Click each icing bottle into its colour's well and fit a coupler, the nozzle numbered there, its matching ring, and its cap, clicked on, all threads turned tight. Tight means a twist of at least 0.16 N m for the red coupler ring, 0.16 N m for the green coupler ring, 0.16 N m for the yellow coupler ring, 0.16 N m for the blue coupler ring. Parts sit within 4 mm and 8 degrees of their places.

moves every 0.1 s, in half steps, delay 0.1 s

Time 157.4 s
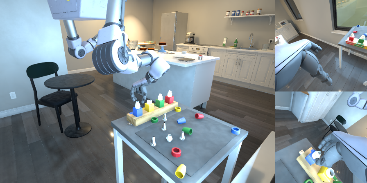C521 R504586446497600502415496552036t515522624i523572626m505572625r489541566l473537559e487515370 L472548575509595469402503482096t515512623i526395624m505394625r484394622l460398603e399532526

R561490426500494500500
R566496422499492498500
R569500419499490498500
R569502419499490498500
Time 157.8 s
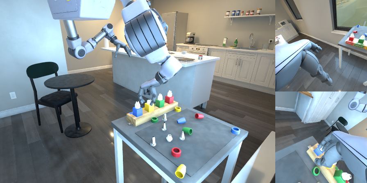C521 R517584430498600501412497548036t515522624i523572626m505572625r489541566l473537559e517491358 L472548575509595469402503482096t515512623i526395624m505394625r484394622l460398603e399532526

R566506422499492498500
R560514429499492498500
R556524435499492498500
R547536444499492498500
